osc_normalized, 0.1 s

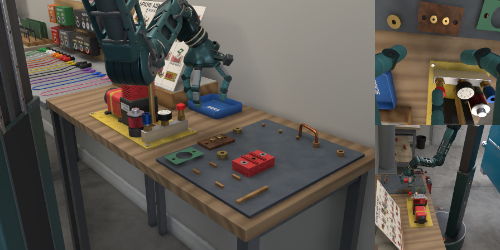R 259 407 116, 0 1 -100, -97 -25 0, 79, tips 0 -55 153, 37 21 150, -40 23 152. Base. Camera 253 -648 468, -3 93 -38, 100 2 -3

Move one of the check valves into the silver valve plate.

[0.064, -0.053, -0.108, 0.001, 0.002, -0.042, 0.19, 0.000, 0.022, 0.000, -0.029, -0.013, -0.032, 0.020, -0.011, -0.035, 0.000, 0.000, 0.000]
